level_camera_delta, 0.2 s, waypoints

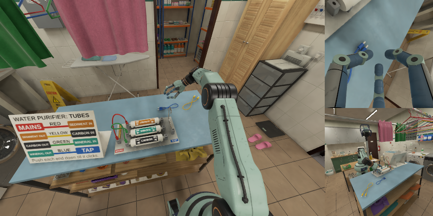R 38 522 649, -74 67 -3, -37 -37 85, 26, tips 0 -21 146, 19 11 146, -18 10 146. Base. Head -12 46. Camera 687, 0 72 70, 100 0 0

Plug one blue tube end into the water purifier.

R503539513502503501501t500500500i500500500m499501500 B500500500
